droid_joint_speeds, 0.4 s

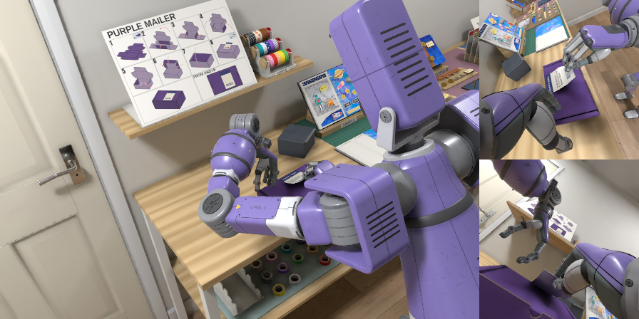R joints 51 32 -75 130 119 78 -102, 458 -25 921, 84 5 -55, 55 3 84, 0, tips 15 43 124, 21 53 126, 4 54 125, -12 48 120. L joints 96 32 -59 92 79 -95 -16, 508 105 930, -19 33 -92, -29 88 37, 60, tips 15 -9 125, 21 -84 125, 4 -84 125, -12 -85 122. Torso joints 398. Base. Camera -370 639 1736, 73 -38 -56, -53 -84 -12

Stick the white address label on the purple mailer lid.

[-0.07, 0.01, -0.06, -0.12, -0.14, -0.03, 0.16, 1.00, 0.000, 0.000, 0.000, 0.000, 0.000, 0.000, 0.000, 0.000, 0.000, 0.000, 0.000, 0.000, -0.01, -0.02, -0.01, -0.02, -0.02, 0.02, 0.00, 0.38, 0.000, 0.000, 0.000, 0.000, 0.000, 0.000, 0.000, 0.000, 0.000, 0.000, 0.000, 0.000, 0.000, 0.000, 0.000, 0.000]
